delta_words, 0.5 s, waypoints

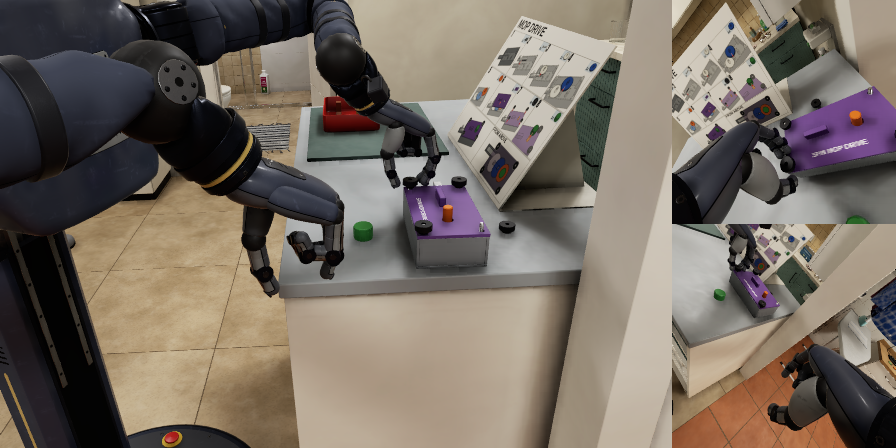R -47 280 449, 0 100 0, 91 0 43, 27, tips 15 17 124, 15 75 125, 6 43 74, -10 41 66, -21 39 59. L 106 334 819, 0 100 -1, -96 0 -29, 32, tips 15 -24 124, 24 -70 125, 6 -71 125, -10 -40 66, -21 -39 60. Base. Camera 1286, -2 45 89, 100 4 0

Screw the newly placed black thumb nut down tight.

R right 0 open 1t500500500i500500500m500500500l500499499 L right 1 down 1 ccw 62 tipleft 1 open 1t500501500i500499500m500501500r500500499l501500499 B500500500
